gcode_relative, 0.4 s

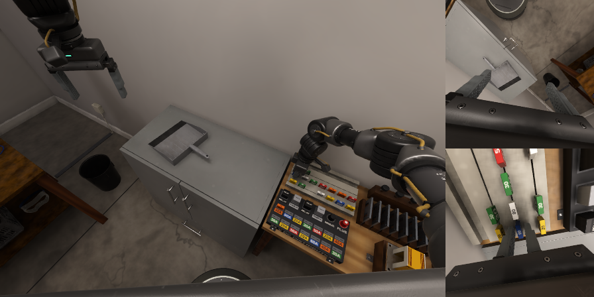R 562 -363 42, 0 0 -100, -84 55 1, 21. L 552 288 507, 0 0 -100, 0 100 0, 110. Base. Camera 126 -4 805, 62 -3 -79, -5 -100 0

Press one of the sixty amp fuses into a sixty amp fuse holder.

T1 G91 G1 X0.5 Y-0.7 Z-1.0 A0.0 B0.0 C0.0 S0.0
